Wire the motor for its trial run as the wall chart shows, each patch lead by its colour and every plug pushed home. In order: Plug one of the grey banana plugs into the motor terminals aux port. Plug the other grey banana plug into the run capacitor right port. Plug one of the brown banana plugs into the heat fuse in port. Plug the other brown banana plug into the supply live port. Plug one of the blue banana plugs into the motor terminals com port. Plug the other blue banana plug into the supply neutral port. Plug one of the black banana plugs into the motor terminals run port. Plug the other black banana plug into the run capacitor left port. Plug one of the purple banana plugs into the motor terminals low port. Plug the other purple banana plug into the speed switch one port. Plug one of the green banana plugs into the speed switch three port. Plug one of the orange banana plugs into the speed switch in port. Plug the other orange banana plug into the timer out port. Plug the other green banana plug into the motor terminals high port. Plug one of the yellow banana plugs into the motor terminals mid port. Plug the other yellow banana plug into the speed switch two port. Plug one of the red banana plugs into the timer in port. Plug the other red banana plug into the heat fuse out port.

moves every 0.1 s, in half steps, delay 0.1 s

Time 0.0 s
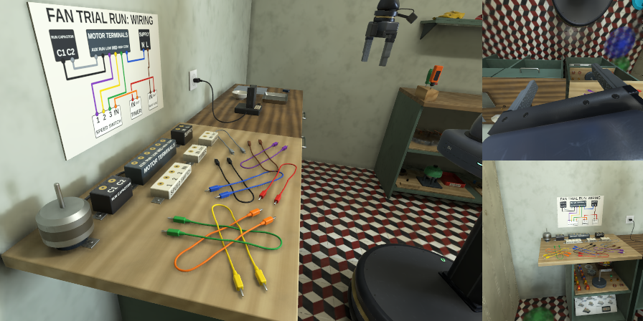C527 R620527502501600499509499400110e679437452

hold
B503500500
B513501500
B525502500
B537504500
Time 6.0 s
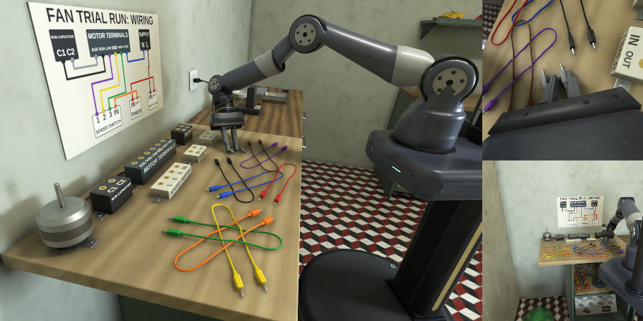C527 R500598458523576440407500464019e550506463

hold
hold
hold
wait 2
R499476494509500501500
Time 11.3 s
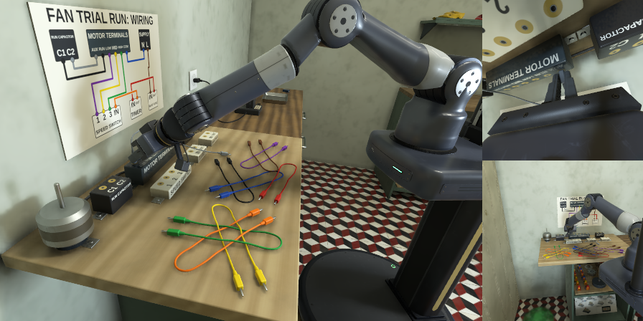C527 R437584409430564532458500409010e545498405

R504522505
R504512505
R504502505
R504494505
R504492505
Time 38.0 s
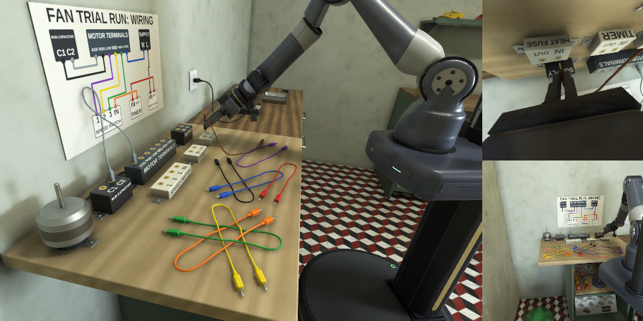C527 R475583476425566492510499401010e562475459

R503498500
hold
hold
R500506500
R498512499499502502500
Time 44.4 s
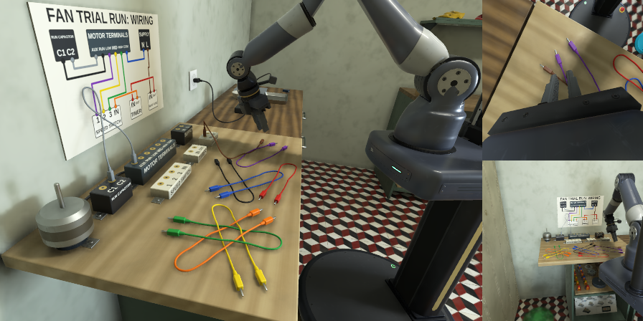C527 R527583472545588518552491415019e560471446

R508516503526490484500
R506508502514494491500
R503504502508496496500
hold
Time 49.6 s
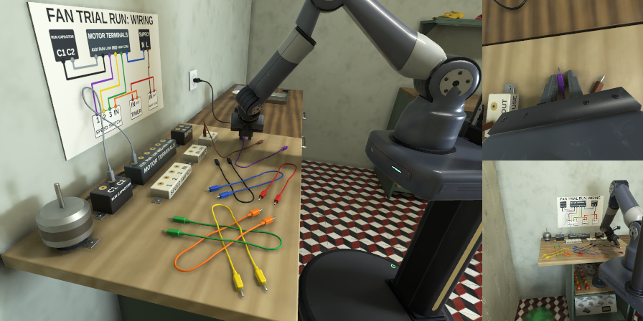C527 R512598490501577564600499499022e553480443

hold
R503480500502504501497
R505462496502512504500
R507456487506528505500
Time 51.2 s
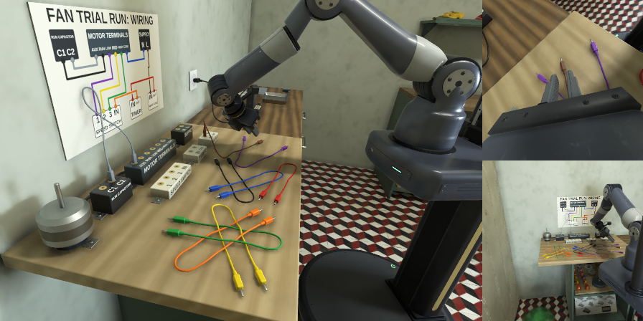C527 R518587473549570552573499432019e549485435

hold
R512508511
R522518524
R531530532
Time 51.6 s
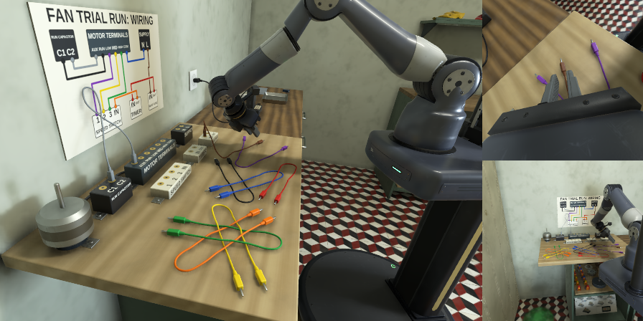C527 R520588475549570552573499432019e549486436

R531538535500502500500
R524538525
R512530511
R504520501
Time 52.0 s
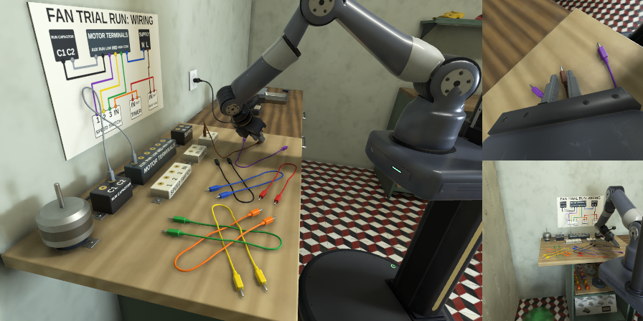C527 R525596481550570551573499431019e548489440

R503512500
hold
hold
R502502501497500500481
hold
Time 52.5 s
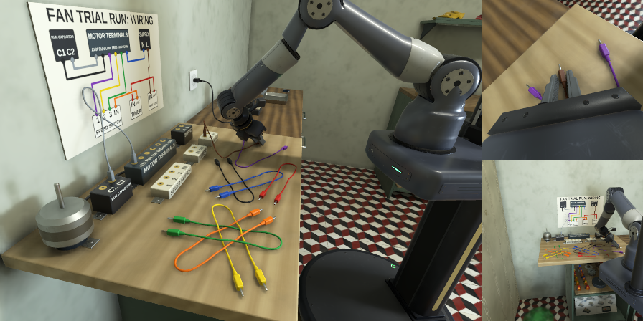C527 R525598481549570551573499431019e547490440

hold
R504502498500500500500
hold
hold
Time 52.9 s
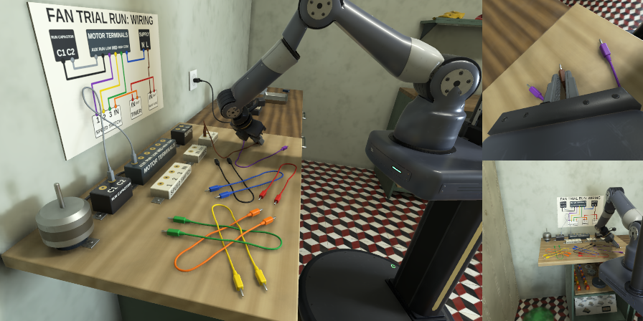C527 R525598481549570551573499431013e548490441

R503478500494504505500
R501452498488508516500
R494430498479516529500
R484426498471524541500
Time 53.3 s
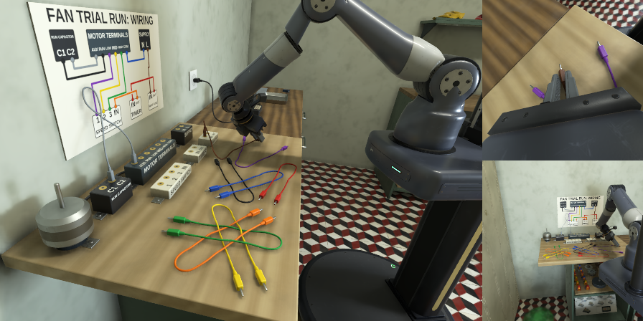C527 R525593481546575547571500429013e551484442

R465430497468526548500
R447438494470524552500
R431450492471522553500
R419458493473520554500
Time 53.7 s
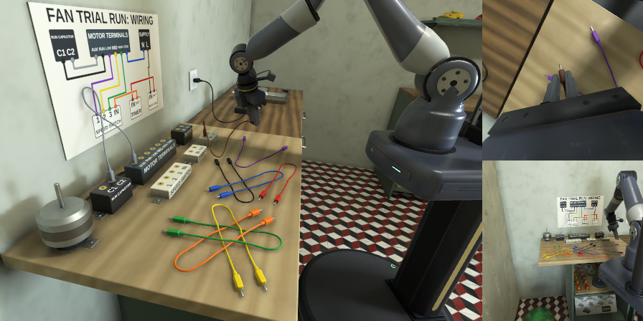C527 R518579480523595522556506417013e564467447

R411462493474520553500
R408462490476522554500
R403462491476524554500
R396464494477526555500
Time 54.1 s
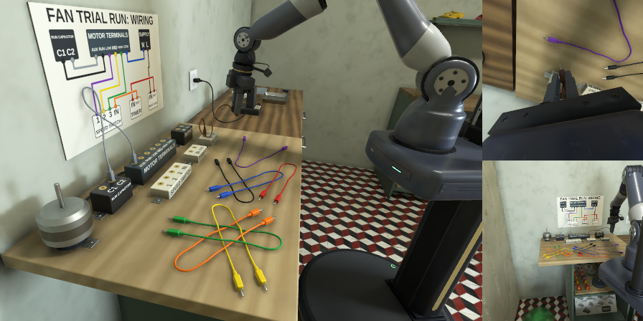C527 R498570478485599503539508408013e570462450

R385480498477528555500
R380498505480530552500
R378522515483534547500
R384540520486534539500
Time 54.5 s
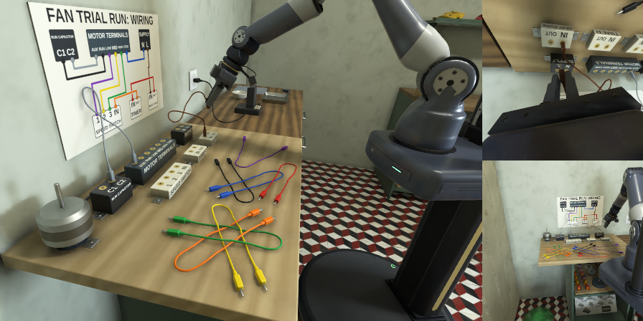C527 R474566479447585495515504401013e567466453

R414550517491520526500
R447548509
R476534502
R492520497
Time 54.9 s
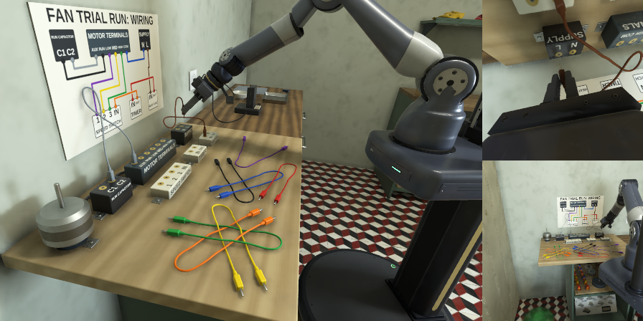C527 R455574483431573500499499400013e557481456

R500508497
R504504498500500500500
hold
hold
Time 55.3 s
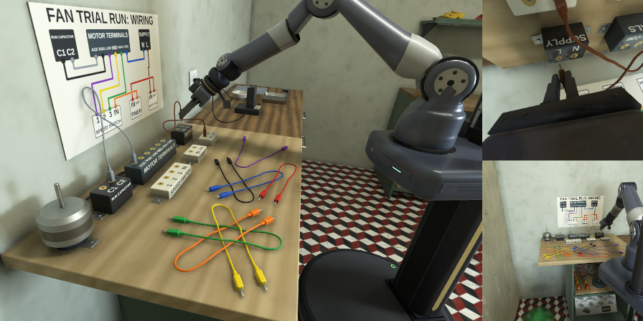C527 R454577483431573500500499400013e556483456

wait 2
R501506498
R500512497
R501512498
R503510500
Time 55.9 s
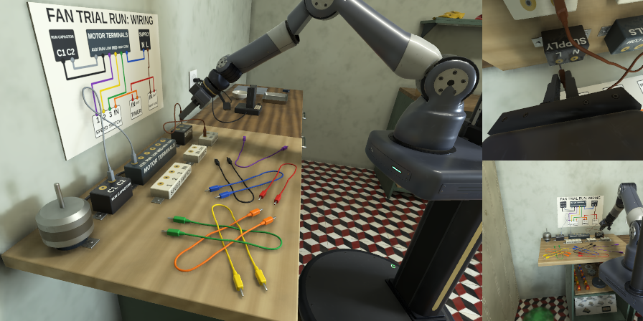C527 R454579482432573499500499400013e555485456

R503512500
R503514500
R504512498
hold
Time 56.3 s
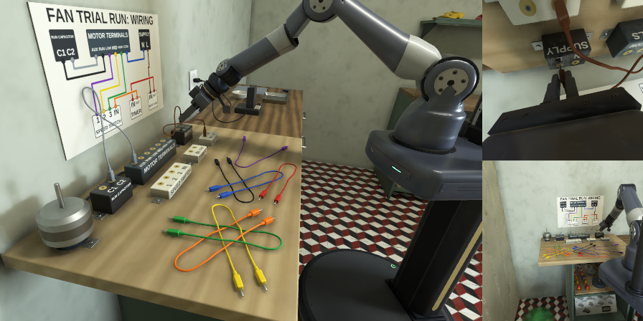C527 R453582482431572500499499400013e554486457

hold
R504514498
R504522498
R504526498
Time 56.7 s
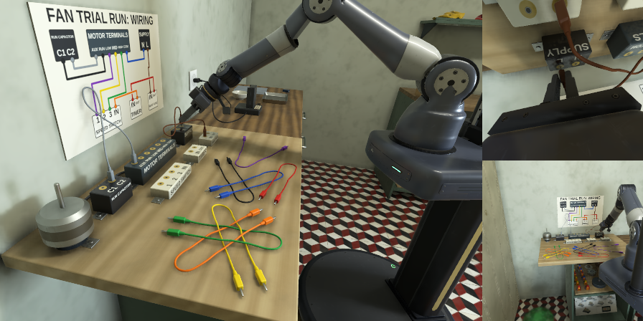C527 R453583482431572500499499400013e554487457

R504528498
R504534498
R506538499
R505530496
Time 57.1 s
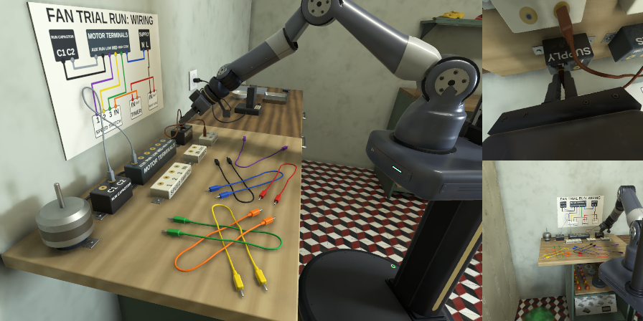C527 R453584482430571500500500400010e553488457

R505528496
R505520496
R505510496
R505500496
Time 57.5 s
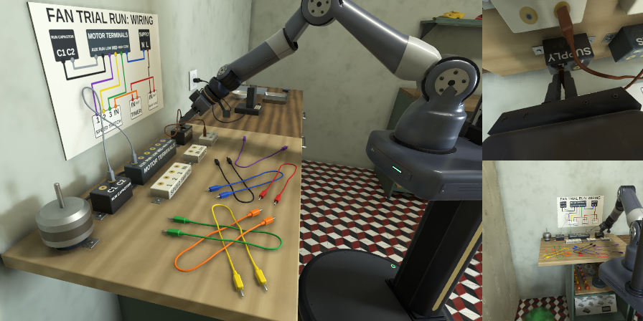C527 R453584482430571500499500400010e553488457

R507490497
R507488497
hold
hold
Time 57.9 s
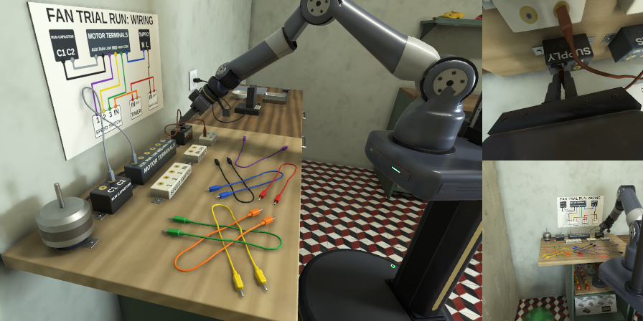C527 R453584482431573500499499400010e554488457

R503496500500500500500
hold
hold
hold
R503498500
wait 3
R503498500500500500510
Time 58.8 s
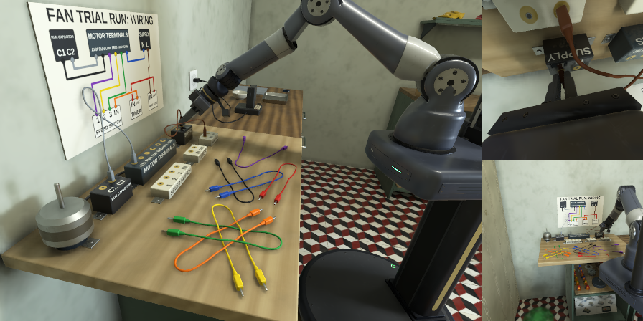C527 R453584482431573500499499400010e554488457

R503498500500500500509
hold
hold
hold
hold
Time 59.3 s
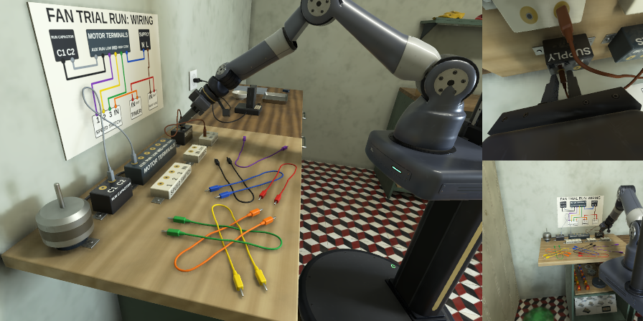C527 R453584482431573500499499400019e554488457

R521472498
R541444498496504499500
R556426498486514499500
R560430492476524500500
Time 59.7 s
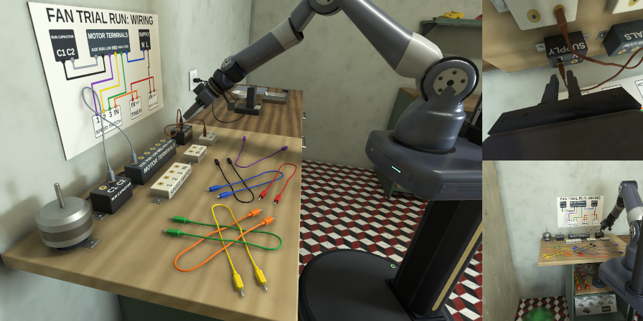C527 R459577482431573500497497400019e557481456

R559442476464532499500
R555462461456536496503
R550482445453538493500
R542498432451536492500
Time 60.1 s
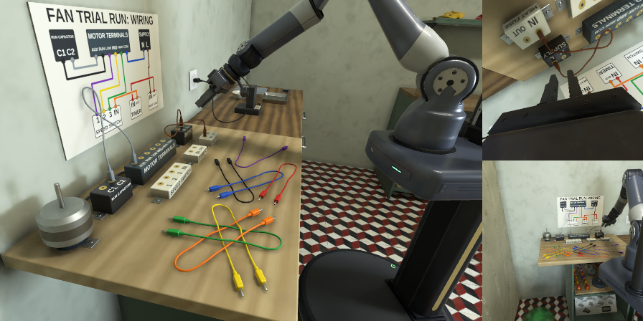C527 R471566476432573496473470409022e567467453

R538508424450536491500
R535512424451534489500
R535514424452534488500
R533514423453534486500
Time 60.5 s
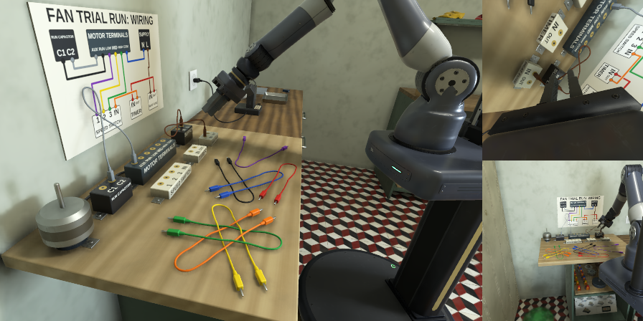C527 R479568459435575487448444436022e569462448

R533514423453536483500
R535514424453536483500
R536514423454536482500
R536514423455536480500
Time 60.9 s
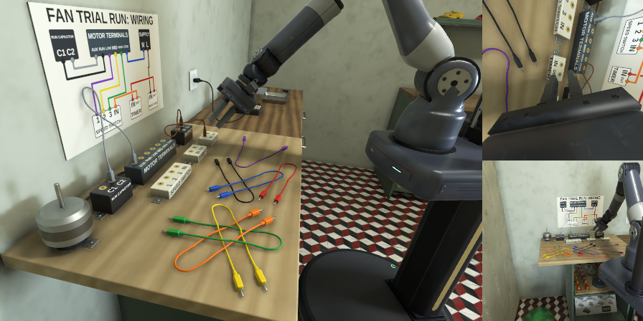C527 R486571443439576477428435475022e570459442

R536516420456536478500
R536516420456536478500
R535514421458536477500
R536514420457536474500
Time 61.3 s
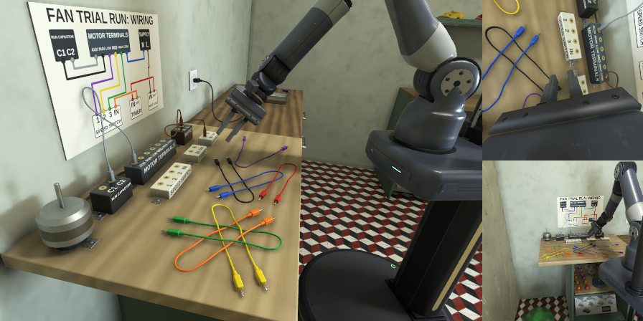C527 R493575425444576468417447518022e570458436

R537516418458534472500
R537518421461534472500
R533524423462536470500
R529532429465536470500
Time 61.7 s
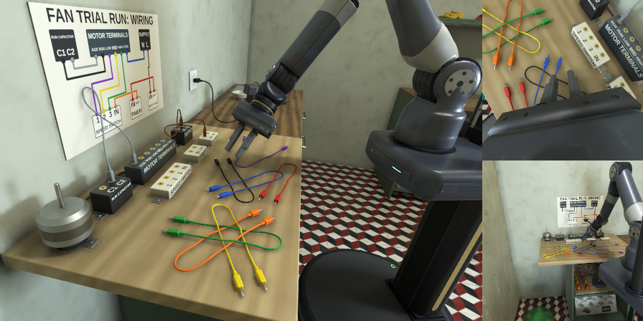C527 R500578407450576459418475552022e568459430

R518534451473528476500
R506530477482520484500
R500520493490512490500
R501508498496506495500
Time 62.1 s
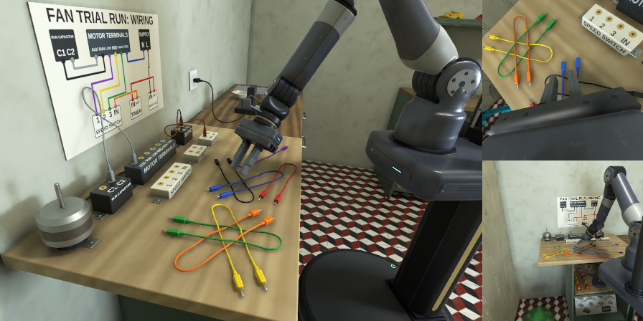C527 R503586398454576454429499570022e564463425

R502502501498502499500
hold
hold
hold
R493508490
